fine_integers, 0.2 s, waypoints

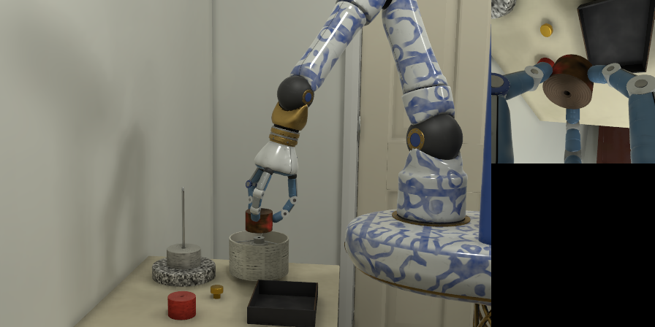R 382 157 196, 23 12 -97, -83 55 -12, 51, tips 0 -34 146, 23 13 146, -35 20 146. Base. Camera -10 1356 489, 33 -93 -15, -94 -34 0
38168,15706,19578,-13844,25277,1,5060,0,-3369,14630,2279,1342,14603,-3459,1960,14606,0,0,0

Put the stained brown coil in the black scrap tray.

35089,17174,15257,-14610,24844,116,3585,0,-2451,14352,1490,883,14290,-2340,1053,14248,0,-3,0
